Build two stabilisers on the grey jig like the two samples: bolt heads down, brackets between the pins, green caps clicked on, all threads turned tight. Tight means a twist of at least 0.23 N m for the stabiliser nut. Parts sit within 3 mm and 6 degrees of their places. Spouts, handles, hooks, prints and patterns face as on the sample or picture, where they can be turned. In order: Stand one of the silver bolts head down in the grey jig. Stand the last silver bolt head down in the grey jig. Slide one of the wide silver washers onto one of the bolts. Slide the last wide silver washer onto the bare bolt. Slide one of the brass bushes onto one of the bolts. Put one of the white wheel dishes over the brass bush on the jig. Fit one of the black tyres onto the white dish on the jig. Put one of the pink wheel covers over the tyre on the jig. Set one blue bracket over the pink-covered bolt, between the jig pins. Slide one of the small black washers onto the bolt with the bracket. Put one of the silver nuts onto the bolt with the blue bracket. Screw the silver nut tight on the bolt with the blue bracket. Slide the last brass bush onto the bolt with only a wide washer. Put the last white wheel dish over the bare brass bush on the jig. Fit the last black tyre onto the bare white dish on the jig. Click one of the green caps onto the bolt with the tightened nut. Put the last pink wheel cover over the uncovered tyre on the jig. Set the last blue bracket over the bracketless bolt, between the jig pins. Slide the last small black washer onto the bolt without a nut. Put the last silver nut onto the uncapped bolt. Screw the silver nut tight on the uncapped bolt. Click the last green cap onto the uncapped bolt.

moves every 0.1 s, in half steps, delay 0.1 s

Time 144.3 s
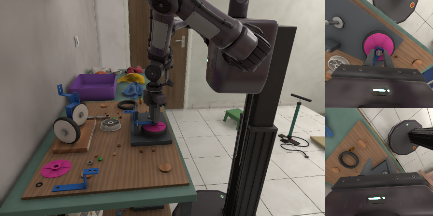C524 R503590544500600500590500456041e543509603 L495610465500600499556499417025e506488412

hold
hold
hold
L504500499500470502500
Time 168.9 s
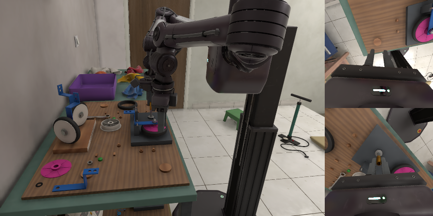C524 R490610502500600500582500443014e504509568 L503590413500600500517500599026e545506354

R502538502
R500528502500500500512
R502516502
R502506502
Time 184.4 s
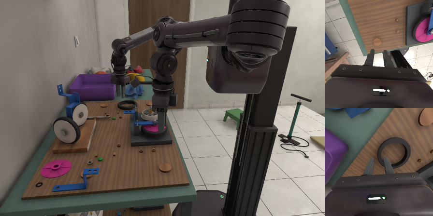C524 R442620558500600500583500444028e508520578 L503590413500600500517500599026e545506354

R504534499
R502524500
R502514500
R502504500
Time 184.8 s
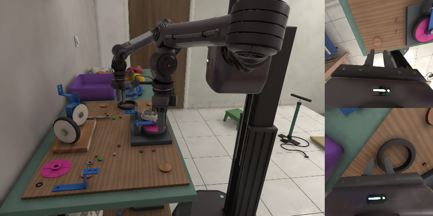C524 R442626558500600500583500444028e507523577 L503590413500600500517500599026e545506354

hold
R502498502500500500472
hold
hold
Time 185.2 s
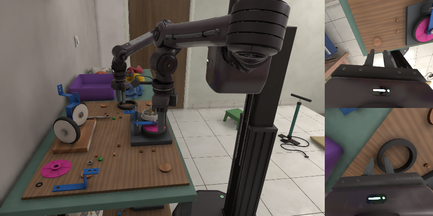C524 R442627558500600500583500444028e507523577 L503590413500600500517500599026e545506354

R504500499
hold
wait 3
R502496500
R504490497
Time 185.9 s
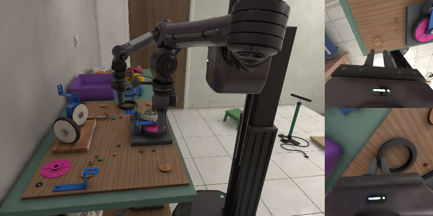C524 R442627558500600500583500444013e507523577 L503590413500600500517500599026e545506354

R510474490
R522458477
R539448458
R551442437
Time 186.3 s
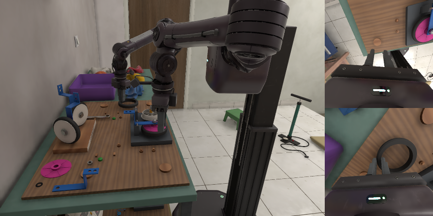C524 R445620554500600500583500444013e510519580 L503590413500600500517500599026e545506354

R561440425e509466504
R566442420
R570444416
R570448416e497464484
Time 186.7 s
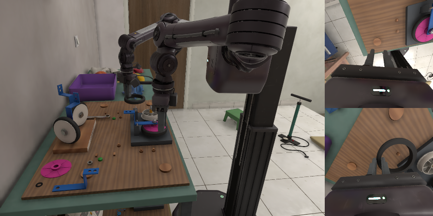C524 R459608537499600500583501444013e512513582 L503590413500600500517500599026e545506354

R568452418e494460477
R566458420e490462471
R560472430e488466468
R548488442e486478470
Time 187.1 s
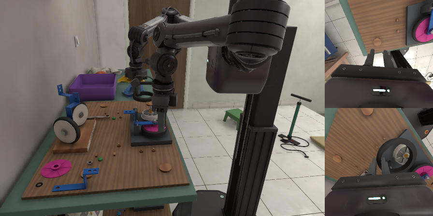C524 R473598519499600500583501444013e511504577 L503590413500600500517500599026e545506354

R533508461
R519518480
R509516492
R504510499
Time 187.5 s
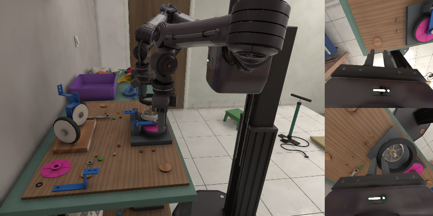C524 R479600511500600500583500444013e509504574 L503590413500600500517500599026e545506354

hold
hold
hold
hold
hold
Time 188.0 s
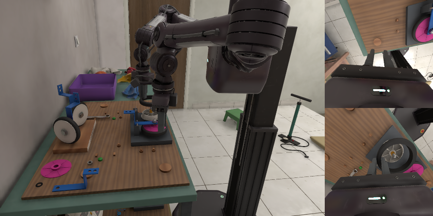C524 R479601511500600500583500444013e509505574 L503590413500600500517500599026e545506354

hold
R502500500
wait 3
R502498498
R503502495
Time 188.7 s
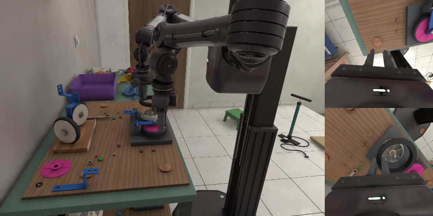C524 R479601511500600500583500444013e508505573 L503590413500600500517500599026e545506354

R503518493
R503534495
R504542499
R502544502
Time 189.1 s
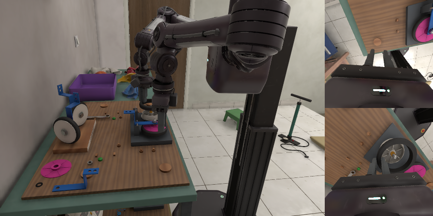C524 R479608510500600500583500444013e506508572 L503590413500600500517500599026e545506354

R502536502
R502526502
R502520502
R502516502e494504491
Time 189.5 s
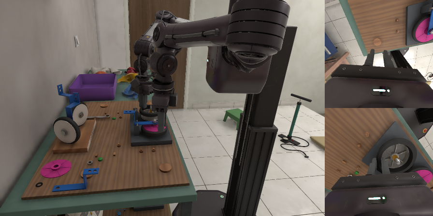C524 R479615510500600500583500444013e505512571 L503590413500600500517500599026e545506354

R502510502
R502506500
hold
hold
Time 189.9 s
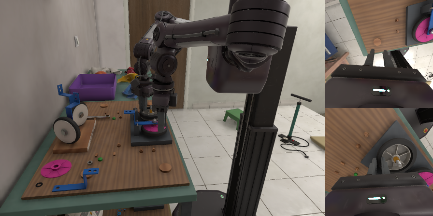C524 R479617510500600500583500444013e504512570 L503590413500600500517500599026e545506354

hold
R502498502500500500510
hold
hold
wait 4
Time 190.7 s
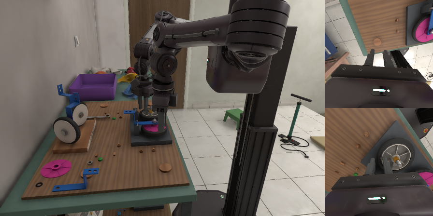C524 R479616510500600500583500444023e504512570 L503590413500600500517500599026e545506354

hold
R502496502
R500490502500498500503
R496474501500492500500
R492460500500484500500
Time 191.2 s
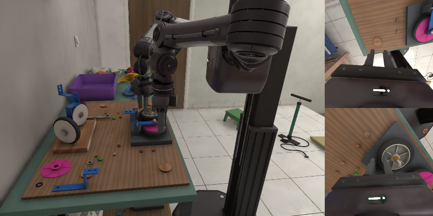C524 R478614510500600500584500446024e504511570 L503590413500600500517500599026e545506354

R478458500500464500500
R461466499500442500500
R449480498500426500500e492474469
R444490496500418500500e489478461
